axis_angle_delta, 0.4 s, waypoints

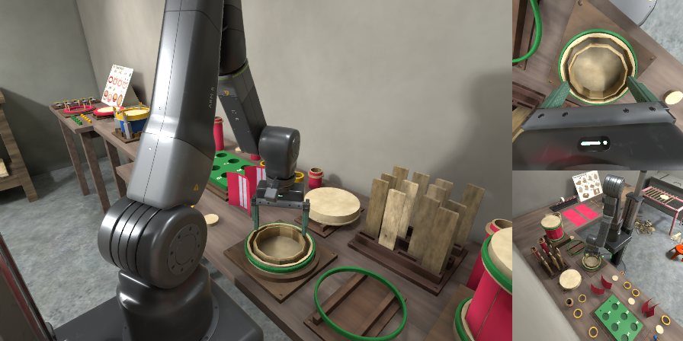R 386 50 939, 0 0 -100, -59 81 0, 110. Base. Camera -60 -371 1401, 59 67 -44, 74 -67 -2

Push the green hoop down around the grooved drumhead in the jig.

position: 2.5 -0.9 -0.9; rotation: 0.02 -0.01 -1.00 19.6
base: 0.0 0.0 0.0
